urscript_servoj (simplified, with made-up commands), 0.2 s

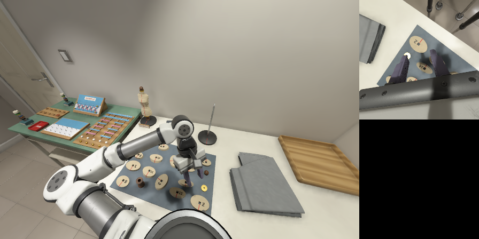R joints -78 81 76 142 61 98 71, 466 -13 195, -31 -28 -91, -65 76 -1, 46. Torso joints 666. Base. Head 9 40. Camera 254 13 667, 75 12 -65, 15 -99 0
servoj([-1.3613, 1.4166, 1.3309, 2.4707, 1.0595, 1.7101, 1.2473])
rq_move(149)
set_torso([0.666])
set_base([0.000, 0.000, 0.0000])
set_head([0.1555, 0.7012])

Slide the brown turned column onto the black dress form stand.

servoj([-1.5397, 1.4176, 1.4081, 2.4183, 1.0685, 1.7188, 1.3896])
set_base([0.000, 0.000, 0.0001])
